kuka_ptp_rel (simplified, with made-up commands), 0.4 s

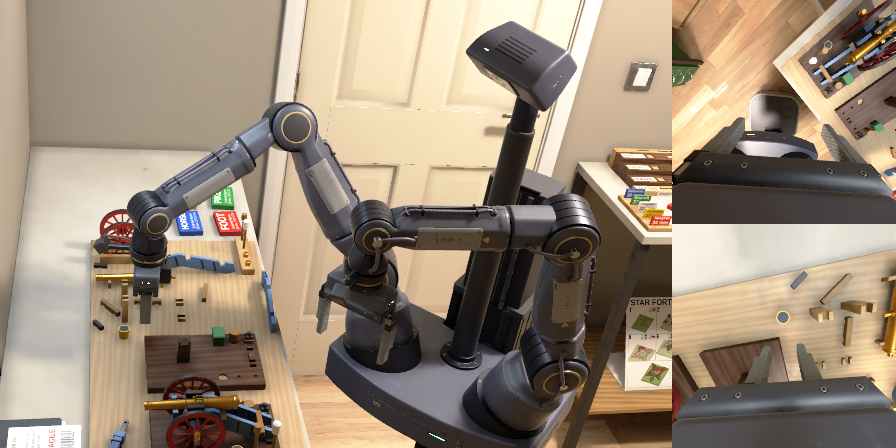R joints 58 19 24 90 -27 63 26, 372 -518 79, -1 0 -100, -77 -64 0, 36. L joints -49 31 0 78 -13 86 51, 372 -65 251, 0 0 -100, 0 -100 0, 110. Torso joints 477. Base. Camera 1512 482 1208, -76 -41 -50, -54 83 14

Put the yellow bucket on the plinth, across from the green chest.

R: PTP_REL {A1 -1.36, A2 6.70, A3 -1.54, A4 -8.47, A5 -1.31, A6 1.99, A7 -0.10}
L: PTP_REL {A1 0.00, A2 -0.07, A3 0.00, A4 0.08, A5 0.00, A6 -0.03, A7 0.01}
